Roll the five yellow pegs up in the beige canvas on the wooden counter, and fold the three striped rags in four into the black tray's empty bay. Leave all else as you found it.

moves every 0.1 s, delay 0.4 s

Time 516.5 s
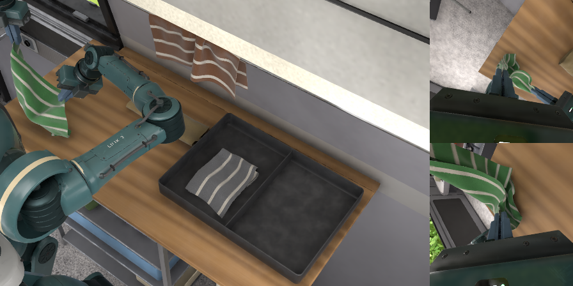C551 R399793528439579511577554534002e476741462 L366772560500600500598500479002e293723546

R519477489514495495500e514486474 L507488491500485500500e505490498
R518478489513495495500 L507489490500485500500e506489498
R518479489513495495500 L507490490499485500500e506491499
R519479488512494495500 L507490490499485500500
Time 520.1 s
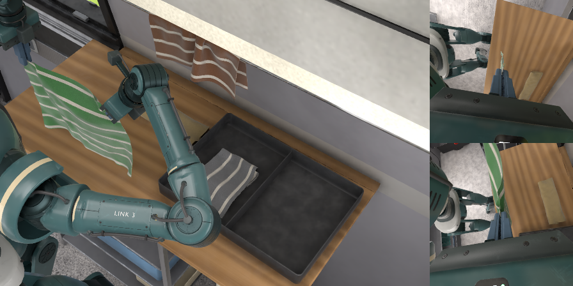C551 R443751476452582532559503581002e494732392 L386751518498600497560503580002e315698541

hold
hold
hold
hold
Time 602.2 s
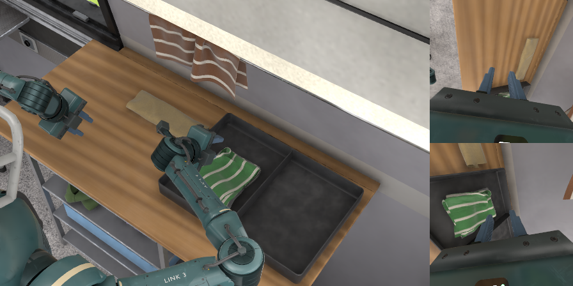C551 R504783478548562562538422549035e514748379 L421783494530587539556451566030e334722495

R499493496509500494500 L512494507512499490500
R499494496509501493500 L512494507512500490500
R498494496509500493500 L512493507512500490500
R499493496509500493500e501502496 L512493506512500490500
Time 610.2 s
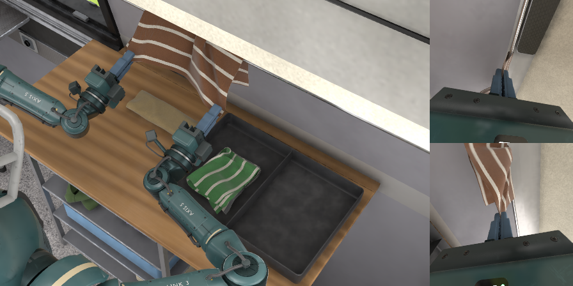C551 R505746476558471576483404477002e515752373 L453744518558469576481405476002e354735499

R490497481489500509500 L486497484488500509500
R489497480488500509500 L485496484488500509500
R487496480488500509500 L484496483488500509500
R488497481488501509500 L485497483488500509500
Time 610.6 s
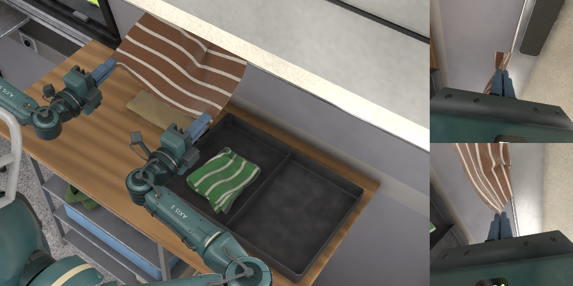C551 R498741464560494580496400495002e517745367 L442742507560493579496400495002e345729498

R489499482488501509500 L486498483488500509500
R488499483488500510500 L486499484487499509500
R488500483488500510500 L486501484487499509500
R488501483487500510500 L487502484488500510500e494486494
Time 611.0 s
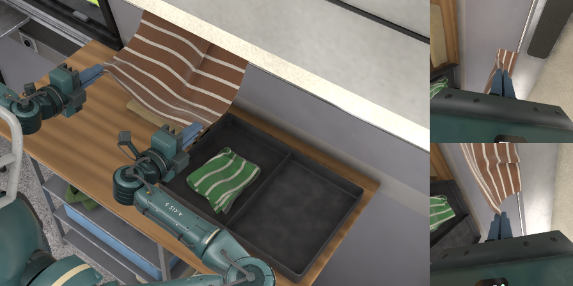C551 R493740455560516579509401513002e518739364 L435740500560516578510401512002e340723496

R488503483487500509500 L487503484488500510500
R488503483488500509500 L487503484487500509500
R488504484488500510500e498488500 L488504484487500509500
R488504484487500510500e497483498 L488504484487500509500
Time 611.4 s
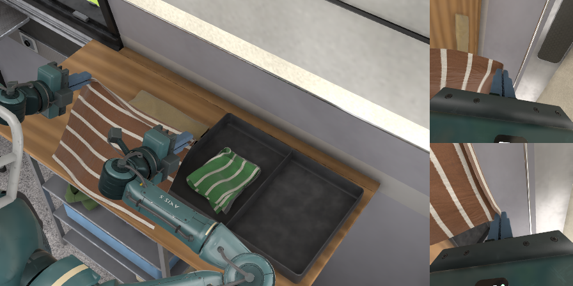C551 R488740448556538574523407530002e517734364 L429740492556538574523407530002e337717494

R488504484487500509500e497481496 L488504484488500509500
R489504484488500509500e497482493 L488504484488500510500
R489504485488500509500e497484494 L489504485488500509500
R490504485488500509500e498489496 L489504486488500509500
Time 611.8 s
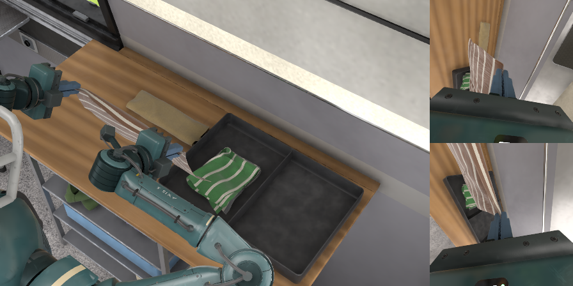C551 R484741441550556566534417544002e517729365 L424741486550556566534417544002e334713492

R490504486488500509500e498490496 L489504487488500509500
R490503487489500509500e497489495 L490504487488500509500
R491503488489500509500e498493498 L491504488489500508500
R492504489489500508500e499497501 L491504489489500508500
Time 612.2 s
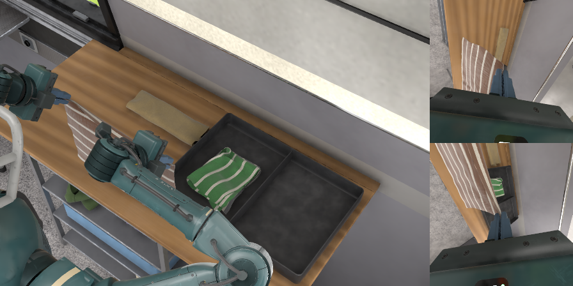C551 R478743433540575552545434560002e515721362 L419743478540575553546434560002e334711491

R492504490489500508500e499498503 L492504489489500508500
R492505490489500508500e499496500 L493505490490500508500
R493505490490500508500e498493497 L493505490490500508500
R493505491490500508500e499496498 L493505491490500508500
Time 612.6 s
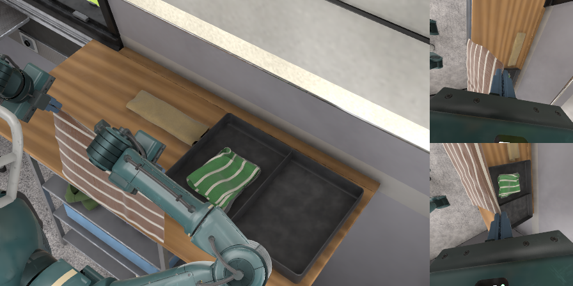C551 R474744428529587539553451569002e514717361 L414744473530587538553451570002e335710490

R493505491491500507500 L493506492491500507500
R494506492491500506500 L494506493491500507500
R495506493491500506500 L495505493491500507500
R495506493491500507500 L495505493492500507500
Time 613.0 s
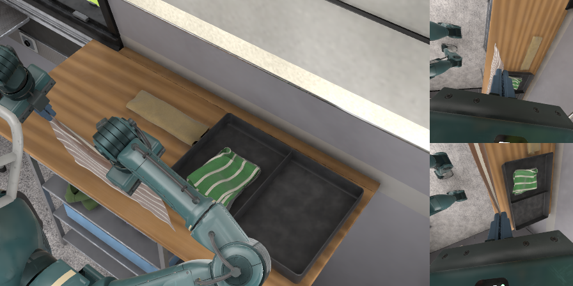C551 R470746423518595524558470576002e513715361 L411746469519595524558470576002e336710491

R495505494492500506500 L495506494492500506500
R496504495493500505500 L496505494493500505500
R498502497496500503500 L498502497496499503500
hold
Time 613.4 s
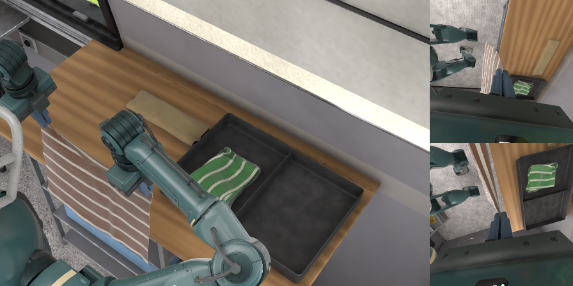C551 R468748420510599513560484579002e513716362 L408748466510599512560484578002e338711492

L500500500500500500500
hold
hold
hold
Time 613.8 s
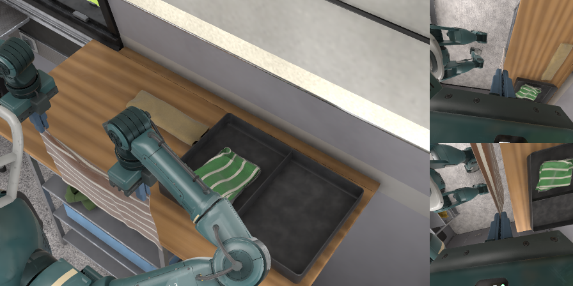C551 R467750418502600503561496580002e514717364 L407750463502600503560496580002e340713493

hold
hold
hold
hold
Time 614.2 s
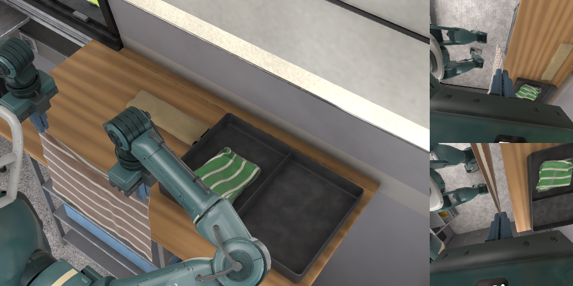C551 R467750418502600503561496580002e514717364 L407750464502600503560496580002e340713493

hold
hold
hold
hold
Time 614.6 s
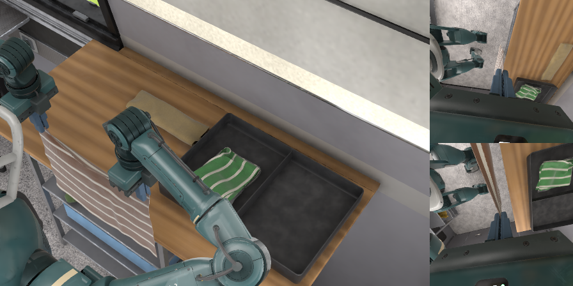C551 R467750418502600503561496580002e514717364 L407750463502600503560496580002e340713493

hold
hold
hold
hold
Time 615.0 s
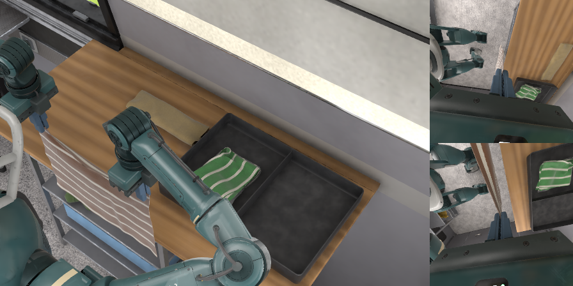C551 R467750418502600503561496580002e514717364 L407750463502600503560496580002e340713493

hold
hold
hold
hold
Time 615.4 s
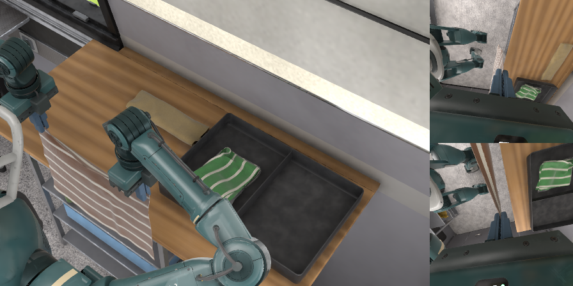C551 R467750418502600503561496580002e514717364 L407750463502600503560496580002e340713493

hold
hold
hold
hold
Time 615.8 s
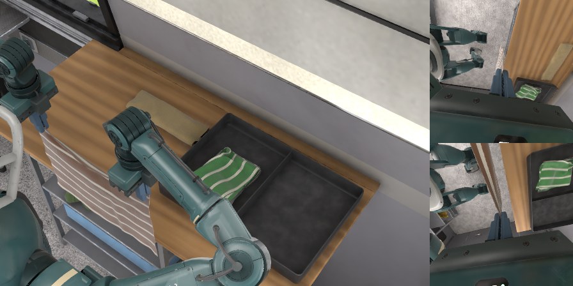C551 R467750418502600503561496580002e514717364 L407750463502600503560496580002e340713493

hold
hold
B501501500
B503504500
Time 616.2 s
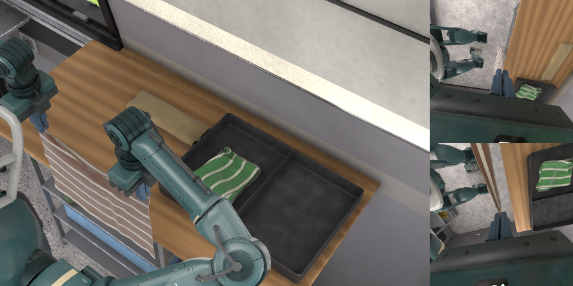C551 R467750418502600503561496580002e514717364 L407750463502600503560496580002e340713493

B506510500
B509516500
B512521500
B515525500
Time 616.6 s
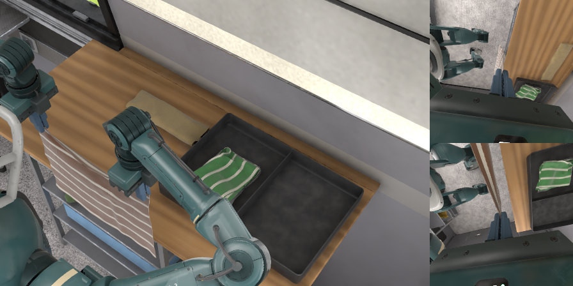C551 R466750418502600503561496580002e514717364 L407750464502600503560496580002e340713493

B517528500
B519531500
B521534500
B522536499
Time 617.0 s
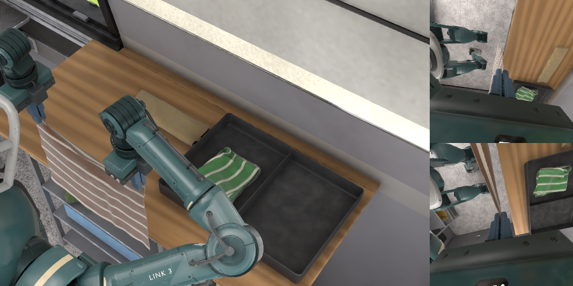C551 R464750425502600503561496580002e511717370 L404750470502600503560496580002e337713499

B522536499
B521535500
L500500499 B520534500
B519532500
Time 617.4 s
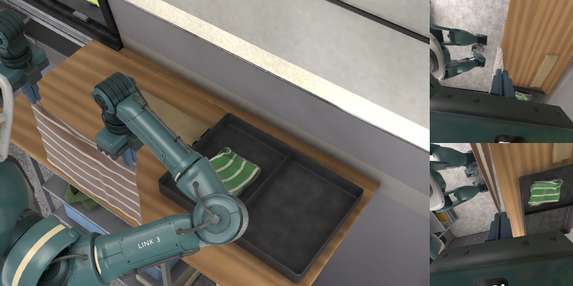C551 R457750442502600503561496579002e505717385 L397750487502600503560496580002e331713514

B518529500
B516526500
B513521500
B510516500
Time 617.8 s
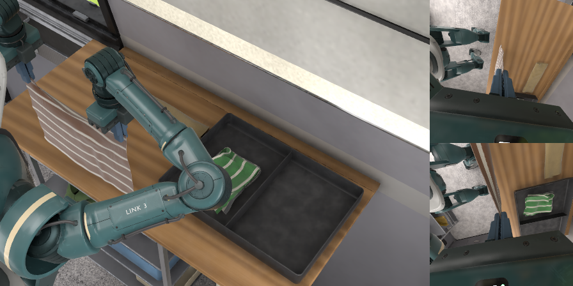C551 R451750456502600503561496579002e498717402 L392750502502600503561496579002e325713531

R500500499 B506511500
B503506500
hold
hold
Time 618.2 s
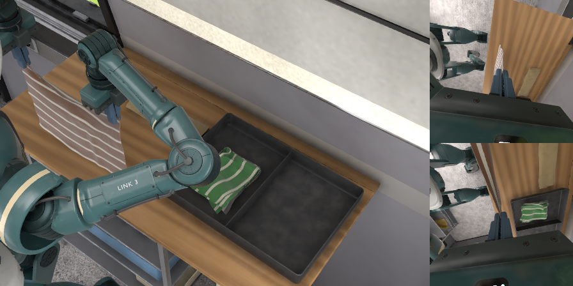C551 R446750470503600503561496579002e493717415 L386750516502600503561496579002e320713544

hold
hold
hold
hold
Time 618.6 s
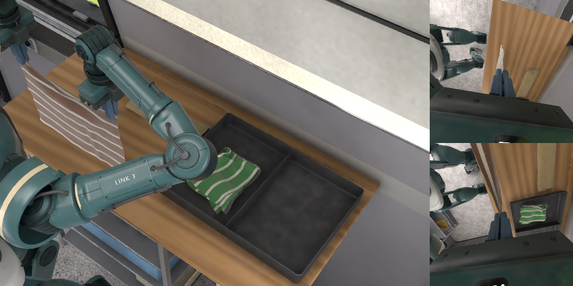C551 R445750472502600503561496579002e492717418 L385750518502600503561496579002e318713547

hold
R500501500 L500501500
R500505498 L498506498
R499509496 L496511497
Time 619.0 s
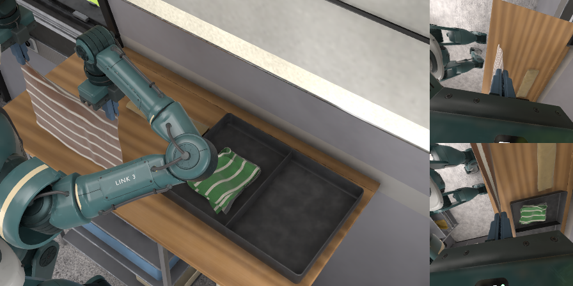C551 R445750472502600503561496579002e492717418 L385750518502600503561496579002e318713547

R499512496 L496514497
R500513497 L497515498
R502515499 L498516500
R503516500 L499517501
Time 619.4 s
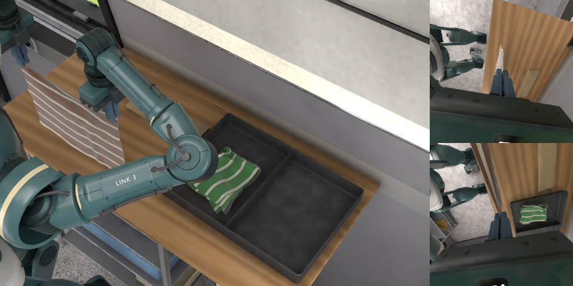C551 R445751472502600503561496579002e492718418 L385752517502600503561496579002e318713547

R504517503 L502517505
R506517507501499499500 L505517508501500499500
R508516510502499498500 L507516511502499499500
R510514511502500498500 L508514513503500499500
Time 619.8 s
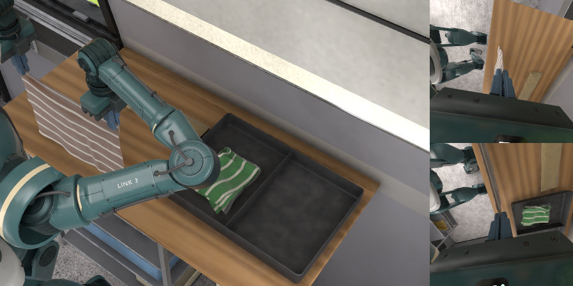C551 R445757471502600503561496579002e493721416 L384759517502600503561496579002e317716548

R511512513502501498500 L510512514503500498500
R512511515502500498500 L511511515502500498500e502503501
R512511516502500498500 L511511516502500499500
R513511516502500498500 L512511517503500498500
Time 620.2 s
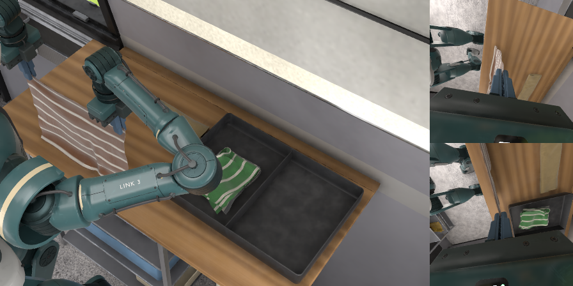C551 R448765474504600505560494580002e495725416 L386766520504600505560494580002e317720550

R513511515502500498500 L512511517503500498500
R512512515502500498500e501504502 L512511516
R512512515502500498500e500502503 L511511515502500499500
R512511515502500498500 L510511515503500499500
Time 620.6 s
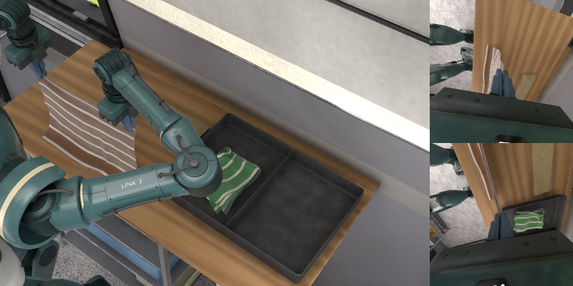C551 R452769480506600508560491579002e495728418 L390770526506600507560491579002e318722550

R511510514502500498500 L510511515503500498500
R511511513502500498500 L510510514
R511510513502501498500 L510510514502500499500
R510510513 L509510513502500499500
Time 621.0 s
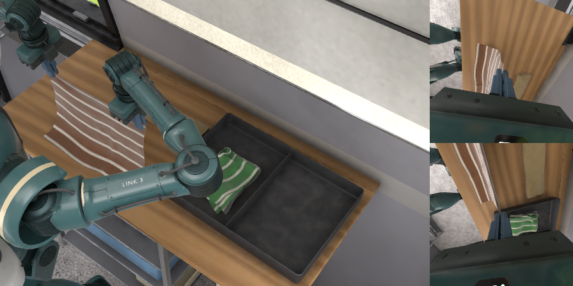C551 R458775487508599511559486579002e495730419 L396776533509599511560486579002e320725551

R509509512502500499500 L508509513502500499500
R509509511502500498500 L508508512502500499500
R509508510 L508507511502500499500
R508507508501500499500 L507507510
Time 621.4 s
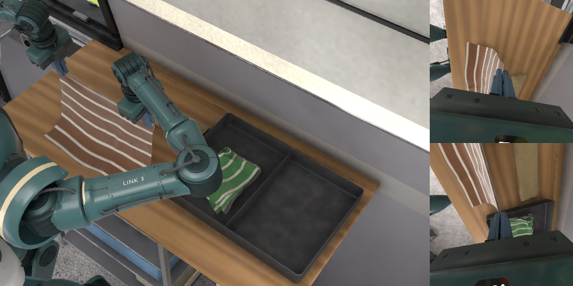C551 R462779493510598514560483578002e495732421 L401781539511598514560483578002e322728552

R505504505
L501501502501499500500
hold
hold
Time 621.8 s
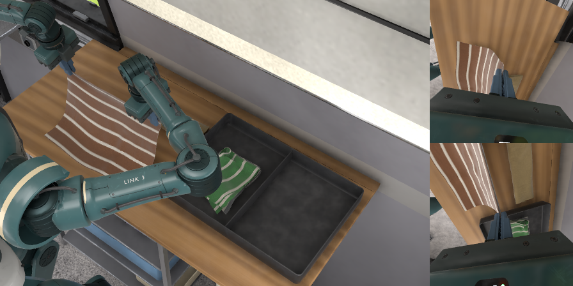C551 R466783498512598516559480578002e495735423 L404784544512598516559480578002e324730553

L499499500500500500500
hold
hold
L500500501
hold
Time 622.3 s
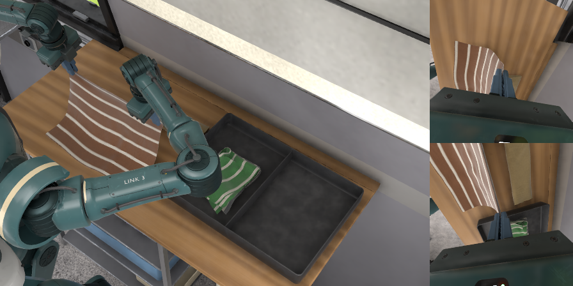C551 R467784499512598517559479578002e495735424 L405785545512598516559479578002e325730553

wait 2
R500505500 L499505500
R499512501499500500500 L499512500499500501500e501500500
R498516501498500501500 L499516501e502502500
R498516500498500501500 L499516500499500501500e501506501
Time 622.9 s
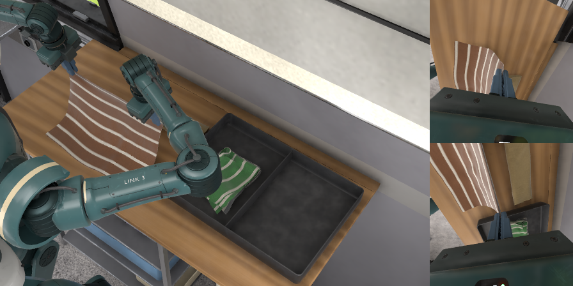C551 R467784499512598517559479578002e495735424 L405785545513598516559479578002e325731553

R498517499498500501500 L498516499498500502500
R498517498498500501500 L497517498498500502500
R496517495497500502500 L495517495498500502500
R493516491497500502500 L492517491497500502500
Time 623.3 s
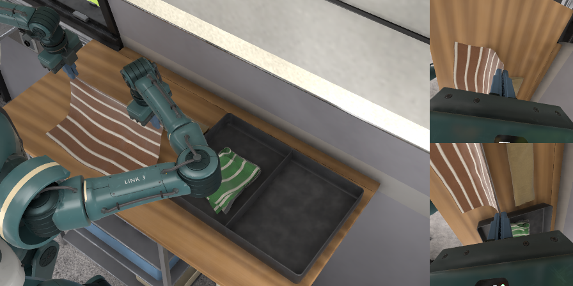C551 R466788499511598515559481578002e495737425 L405790545512598515559481578002e325731553

R490516487497500502500 L490516488497500502500
R489516485497500502500 L489516485497500502500
R489516486497500503500e501503497 L489516485497500503500
R489517486497500503500e500505497 L489517487497500503500
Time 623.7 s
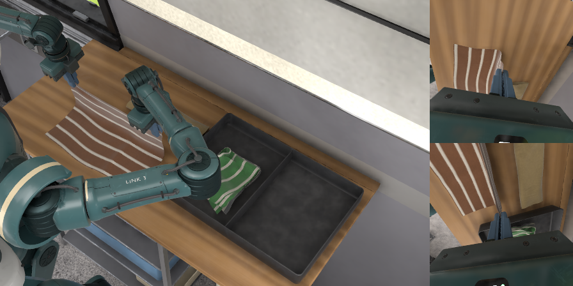C551 R465795499510599513559484579002e495741425 L404796544510599513560484579002e326735553

R490517487497500502500e500506499 L489517488497500503500
R490517487496500502500e500509499 L490516488496500502500
R490516488496500503500e500508499 L490516488496500502500
R491515488497500503500 L491516489497500502500
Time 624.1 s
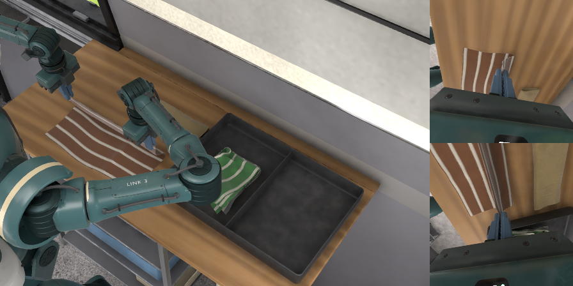C551 R461802493506599508560490580002e495743424 L399803538507599508560489579002e324738554

R492515488497500502500 L491516488497500503500
R492514488497500502500 L491513488497500503500
R491512489497500502500 L491512489498500502500
R492511489497500502500 L492512490498500502500
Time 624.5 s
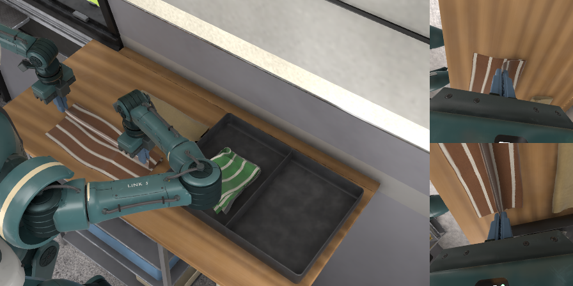C551 R456810487502600503560497580002e495746423 L394811532503600503560496580002e323742554

R493510490 L493511490498500502500
R494509491498500501500 L493509491498500502500
R496506495 L495505495
hold
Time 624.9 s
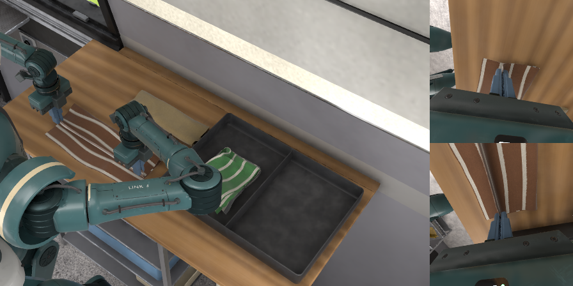C551 R452817482499600499560502580002e495750422 L390818527499600499560502580002e323745554

R500500500 L500500500
hold
R500499500500500500510 L500500500500500500510
R500499499500500500508 L499500499500500500508
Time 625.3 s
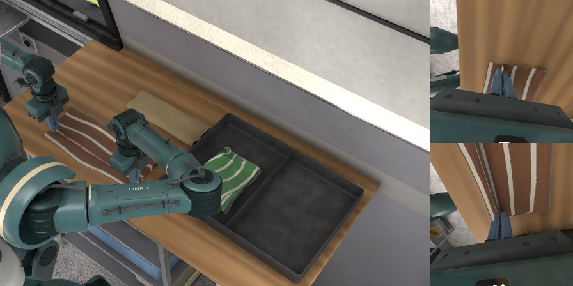C551 R449820478497600496560505580002e495752422 L388821524497600496560505580002e322747554

R499500498500500500516 L498500498500500500517
R498500497 L497500497
R497500496 L497500496
R497500497 L498500497
R498500497 L499500498e501498500
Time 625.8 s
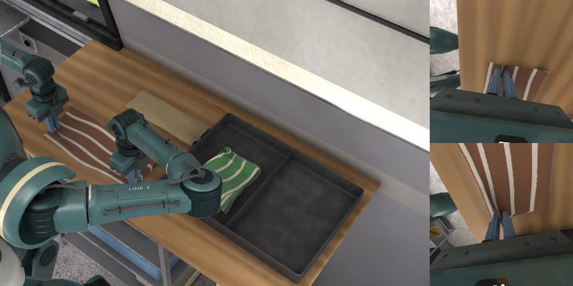C551 R449820478497600496560505580010e495752422 L388821524497600496560505580010e322747554

R495500493 L495500493e500496500
R490500488 L490500486
R488499484 L487499482
R488499483 L487499483
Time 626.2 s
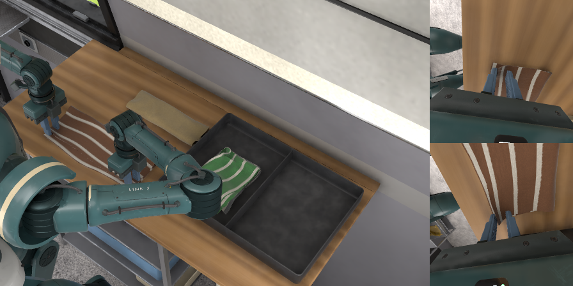C551 R448820477497600496560505580020e495752421 L387821522497600496560505580020e322747553

R492499489 L492499490
L497500496
hold
hold
